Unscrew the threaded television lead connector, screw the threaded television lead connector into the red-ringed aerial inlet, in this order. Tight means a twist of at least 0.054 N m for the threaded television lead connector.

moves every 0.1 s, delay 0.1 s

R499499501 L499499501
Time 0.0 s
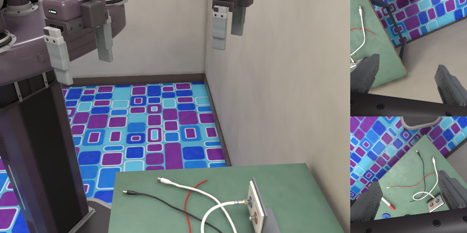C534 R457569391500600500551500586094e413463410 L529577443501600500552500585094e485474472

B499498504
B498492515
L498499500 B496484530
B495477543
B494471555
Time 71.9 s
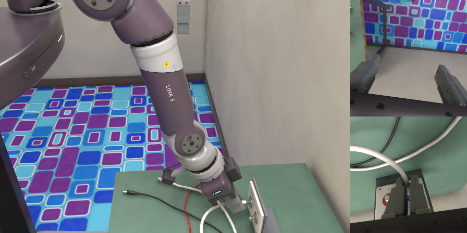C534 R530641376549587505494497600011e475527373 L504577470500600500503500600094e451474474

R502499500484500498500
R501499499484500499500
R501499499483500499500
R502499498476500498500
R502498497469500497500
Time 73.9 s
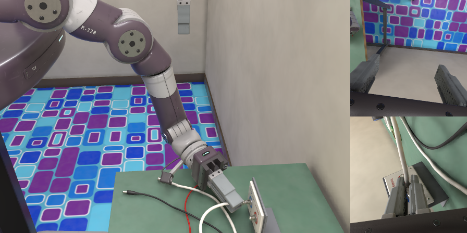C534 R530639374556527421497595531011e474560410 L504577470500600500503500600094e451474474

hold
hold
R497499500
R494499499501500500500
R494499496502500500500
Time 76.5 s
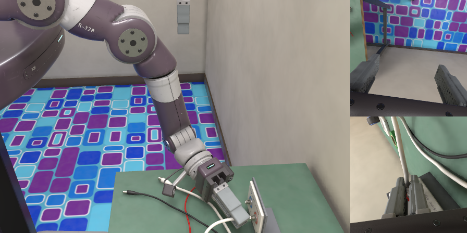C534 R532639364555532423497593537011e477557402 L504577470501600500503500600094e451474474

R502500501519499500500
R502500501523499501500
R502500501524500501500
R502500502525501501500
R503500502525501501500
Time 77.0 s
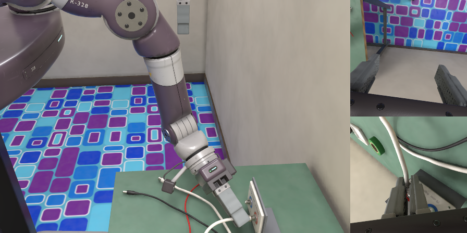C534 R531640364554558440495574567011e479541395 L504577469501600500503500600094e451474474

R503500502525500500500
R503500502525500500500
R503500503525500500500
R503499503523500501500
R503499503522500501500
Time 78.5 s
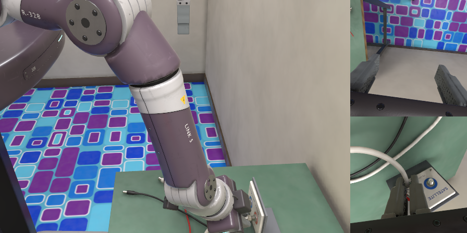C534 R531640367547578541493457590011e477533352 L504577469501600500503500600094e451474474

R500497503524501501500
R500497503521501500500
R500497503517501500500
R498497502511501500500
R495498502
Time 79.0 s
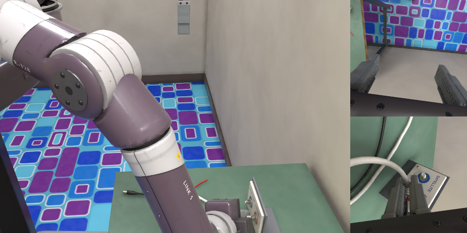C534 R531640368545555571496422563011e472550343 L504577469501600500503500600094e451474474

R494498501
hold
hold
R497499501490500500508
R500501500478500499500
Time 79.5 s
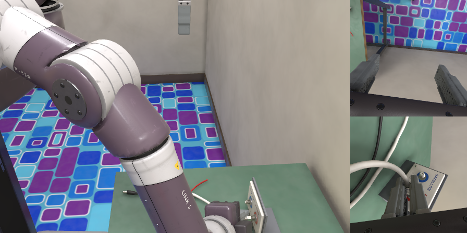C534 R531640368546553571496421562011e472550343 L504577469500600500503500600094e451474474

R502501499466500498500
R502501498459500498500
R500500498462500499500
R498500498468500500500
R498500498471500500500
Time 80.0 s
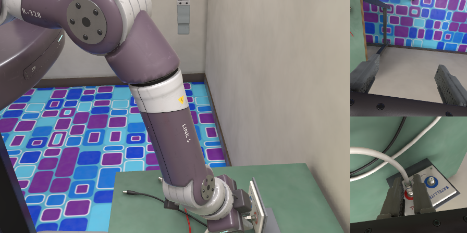C534 R532640366550583526494473596019e477528360 L504577470500600500503500600094e451474474

R497499498474500500500
R497499499479500500500
R498499500482500499500
R499499500482500499500
R498499499482500500500
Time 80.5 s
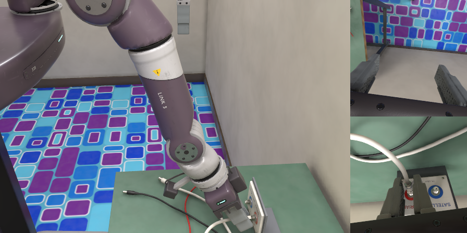C534 R532640366552585492493513599019e473529374 L504577469500600500503500600094e451474474

R499499498478501499500
R499499497467501498500
R497499496457501498500
R496497496453501498500
R496496497455501498500
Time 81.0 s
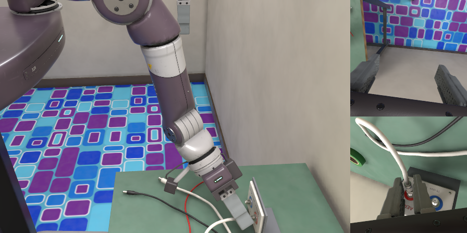C534 R533640365554570454494558581019e478535389 L504577469501600500503500600094e451474474

R496496498463501498500
R496497499474501498496
R497498500487500499500
R498499500496500499496
R499499500499500499496
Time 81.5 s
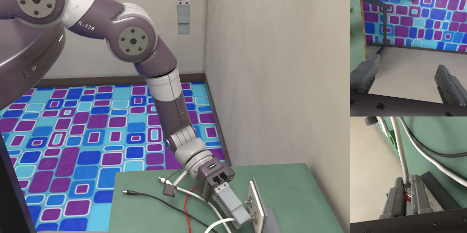C534 R532639364555533423497592538015e476556401 L504577470501600500503500600094e451474474

R499499500500500500497
R499499500500500500497
hold
hold
R499499500503500500500
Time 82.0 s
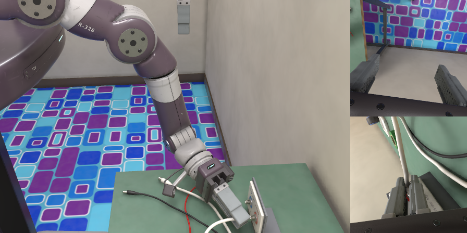C534 R532639364555532423497593537011e476556402 L504577470501600500503500600094e451474474

R500500500510500500500
R500500500519500501500
R501501501527500501500
R501501501532500501500
R501501502534500501500
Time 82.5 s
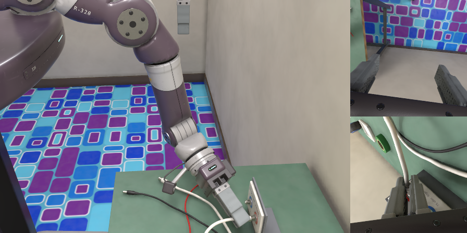C534 R532640364554557438495576565011e478540394 L504577469501600500503500600094e451474474

R501501502534501501500
R502500503534501501500
R502500503531500501500
R502499503523500501500
R501499502517501501500
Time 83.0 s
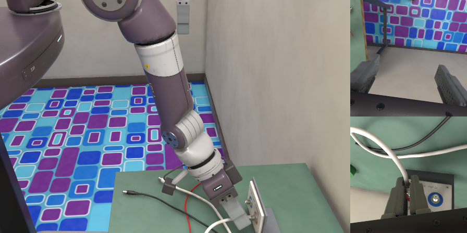C534 R531640365552583479493528596011e475529378 L503577469501600500503500600094e451474474

R501499502514501501500
R501499501513501501500
R501499501516501500500
R501499502521501500500
R501499502524500501500
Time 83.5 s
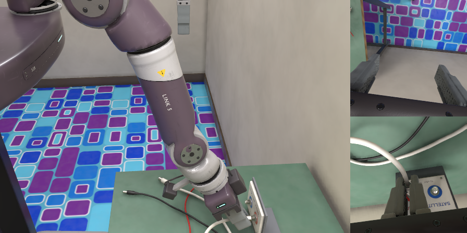C534 R531640366550586509493493600011e476528364 L504577469500600500503500600094e451474474

R501498503528500501500
R501498503532501501500
R501498503533501502500
R500497503533501502500
R500497503528501501500
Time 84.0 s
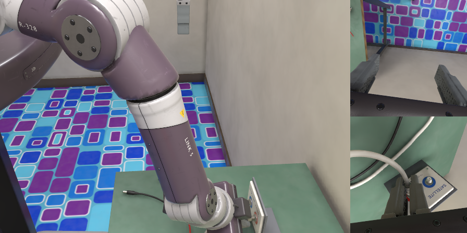C534 R531640367546573551493445583011e476537349 L504577469501600500503500600094e451474474

R499498502521501501500
R499498501511501501500
R499499501504501500500
hold
hold
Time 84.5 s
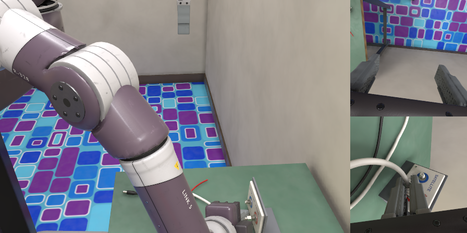C534 R531640368545553572495421561011e472551343 L504577469501600500503500600094e451474474

R500500500489501499508
R501501499477501499500
R502501499466500498500
R501500498459500498500
R498499498461500498500
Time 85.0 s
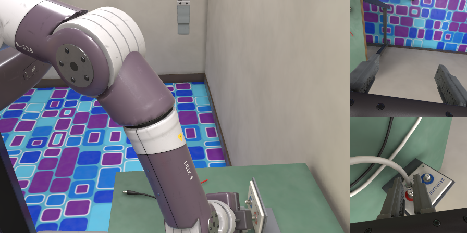C534 R532640367548574547494449586019e477534352 L504577469500600500503500600094e451474474

R497499498467500499500
R498499498471500500500
R498499498475500500500e488499534 Le501500500
R498499498480500500500
R498499500484500500500
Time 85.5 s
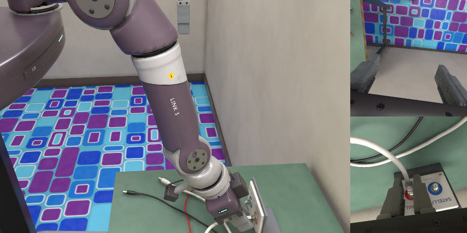C534 R532640366550586506493498600019e475528367 L504577469500600500503500600094e451474474

R499499501486500499500
R499499500486500499500
R499499498485501499500
R499499497479501499500
R499498496466500498500
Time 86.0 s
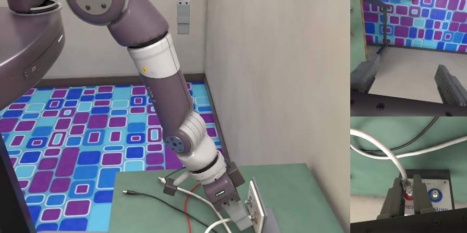C534 R532640366552584482493524597019e473530377 L504577469501600500503500600094e451474474

R498498496456500498500
R497497497453501498500
R497496498457501497500
R497496498465501497500
R497497499476501498496
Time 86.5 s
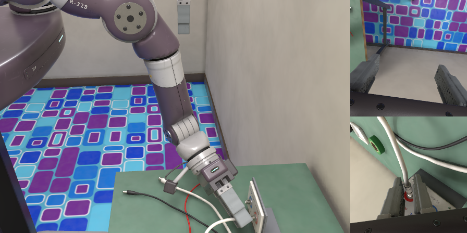C534 R532640364555550433495582557019e477547397 L504577470501600500503500600094e451474474

R498497500488500499500
R499498500
R500499500499500499496
hold
R499499500500499499497
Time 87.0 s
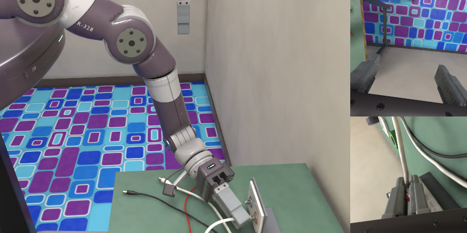C534 R532639364555533423497593537011e476557401 L504577470501600500503500600094e451474474

hold
R499499500500500500500
R499499500504500500500
R499500500511500501500
R500501501519500501500
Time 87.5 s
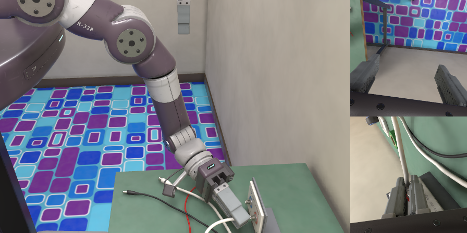C534 R532639364555534424497592539011e476556401 L504577470500600500503500600094e451474474

R501501501528500501500
R501501502533500501500
R501501502534501501500
R502501502534501501500
R502500503534500501500
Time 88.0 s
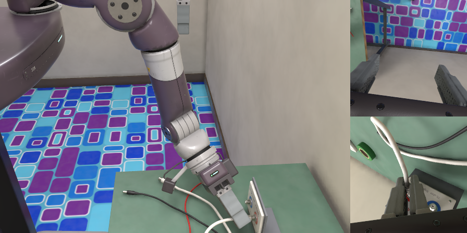C534 R531640365554569452494560580011e477536390 L504577469500600500503500600094e451474474

R502499503529500501500
R501499502520501501500e485498478 Le500499500
R501499502514501501500
R502498502511501500500
R501498501510501500500
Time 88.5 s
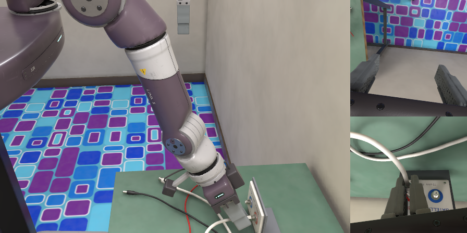C534 R531641366551586490493516598011e470530375 L504577469500600500503500600094e451474474

R501498500510500500500
R502499501515500500500
R502499502522501500500
R502498503527501500500
R502498503530501501500
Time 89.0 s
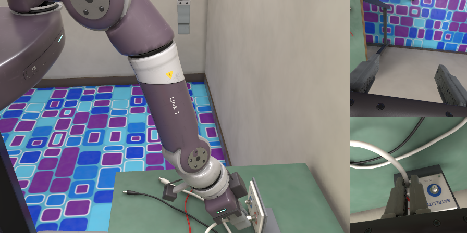C534 R531641366549586514493488599011e476528364 L504577469501600500503500600094e451474474

R502498503533501501500
R501498503534501501500
R501497503532501501500
R500497502526501501500
R500498502519501501500
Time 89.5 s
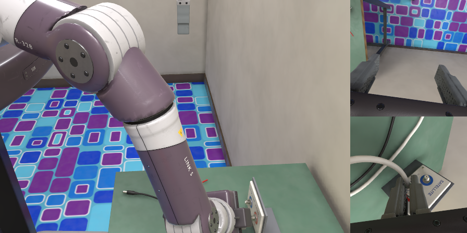C534 R531640367545565561494434575011e474543346 L504577469501600500503500600094e451474474

R500498501510501501500
R500499501503501500500
hold
hold
hold
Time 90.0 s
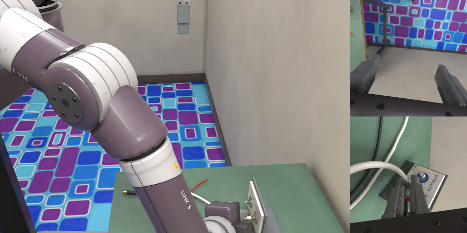C534 R531640368545553572496421561011e472551343 L504577469501600500503500600094e451474474

R500499500498500500508
R501500500489500499500
R501501499479501498500
R500500499467501498500
R500499499459500498500
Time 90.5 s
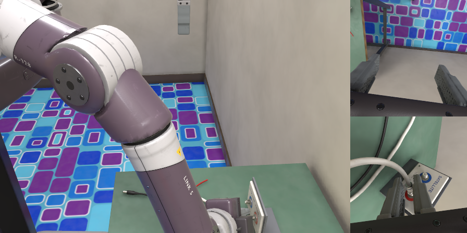C534 R532640367547563562495432573019e474544345 L504577469500600500503500600094e451474474

R499499498461500499500
R498500498467500499500
R498500498470500499500
R498499498476500500500e486500533 Le501500500
R498499499483501500500
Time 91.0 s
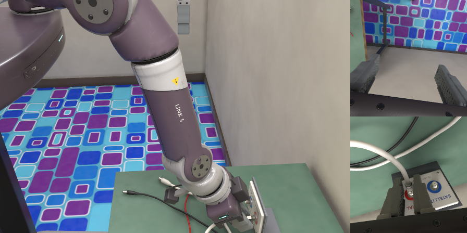C534 R532640366550585512493490599019e476528364 L504577470500600500503500600094e451474474

R499499499487501500500
R500498500488500499500
R500498500488500499500
R499499500488500500500
R498500498488500500500
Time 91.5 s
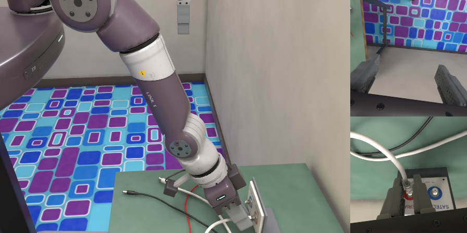C534 R532640366551585488493518598019e470531376 L504577469501600500503500600094e451474474

R498499497487500499500
R499499497475500498500
R499498497462500497500
R497497497455501498500
R497496497454501498500
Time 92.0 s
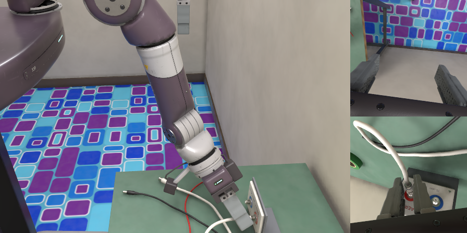C534 R532640365554573458494553585019e476534387 L504577469501600500503500600094e451474474

R497496498460501498500
R498497499470501497496
R498497499482500498500
R499498500493499499496
R500498500499500499496
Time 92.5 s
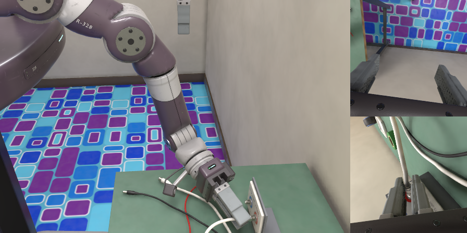C534 R532639364555533423496593538013e475557401 L504577470501600500503500600094e451474474

R500499500500500499497
R500499500500500499497
hold
hold
hold
R500499500507500500500
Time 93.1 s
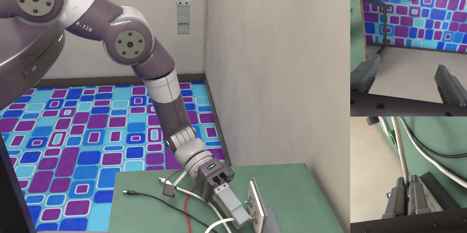C534 R532639364555533423497593537011e475557401 L504577470501600500503500600094e451474474

R500500501516500500500
R501501501524499501500
R501501501530499501500
R501501502534500501500
R501501502534501501500
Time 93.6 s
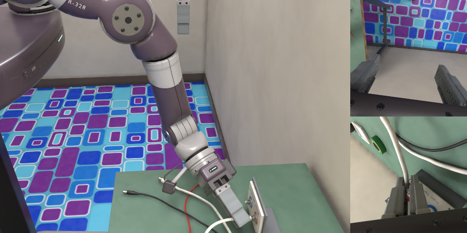C534 R532640364555557439495575566011e477542395 L504577469501600500503500600094e451474474

R502500503534501501500e491474464
R502500503533501501500
R502499503526500501500
R502499503517500501500
R501499500512501501500
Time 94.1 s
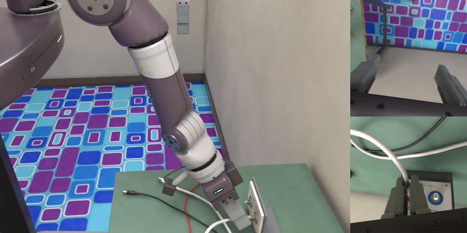C534 R531641366551585486492521597011e470531375 L504577469501600500503500600094e451474474

R502499499511501500500e508495486 Le500500499
R501498501511501500500e523487483 Le500500501
R502498501515501500500
R502499502520501500500
R501498502524501500500
